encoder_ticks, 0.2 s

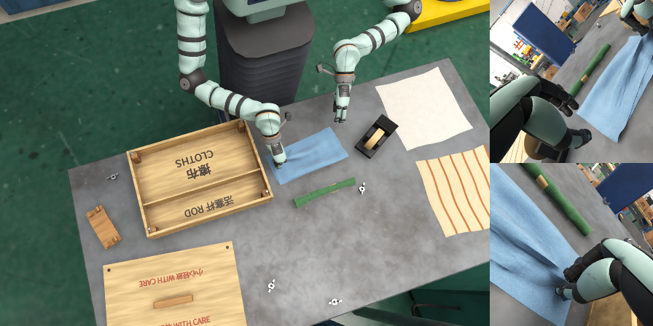R joints 29 21 -35 94 34 -88 67, 504 -116 872, 1 0 -100, 100 5 1, 0, tips 14 30 105, 18 41 105, 4 41 106. L joints 34 48 -56 126 29 -82 88, 427 116 947, 25 -6 -97, -93 25 -26, 30, tips 13 -18 104, 18 -61 105, 4 -60 105. Torso joints 338. Base. Camera 849 -361 2091, -29 10 -95, 31 95 1
2373,2286,1654,3122,2433,1052,2812,0,14,30,105,18,41,105,4,41,106,2429,2591,1405,3479,2382,1115,3053,30,13,-18,104,18,-61,105,4,-60,105,338,0,0,2048

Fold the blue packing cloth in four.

2390,2284,1665,3118,2451,1037,2808,0,14,42,101,17,34,102,4,37,104,2429,2591,1405,3479,2382,1115,3053,30,13,-18,104,18,-62,105,4,-60,105,338,0,0,2048
